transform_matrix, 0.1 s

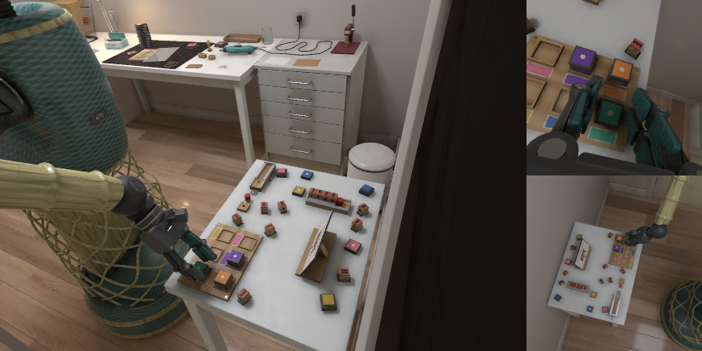R 640 -254 812, 60 -3 -80, -5 -100 0, 44. Base. Camera 991 -582 1427, -33 70 -64, 93 35 -10
matrix: 0.799 -0.045 0.599 0.640 -0.036 -0.999 -0.027 -0.254 0.600 0.000 -0.800 0.812; gripper: 0.044
base: 0.000 0.000 0.000

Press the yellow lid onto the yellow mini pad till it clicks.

matrix: 0.799 -0.044 0.599 0.640 -0.035 -0.999 -0.027 -0.255 0.600 0.001 -0.800 0.815
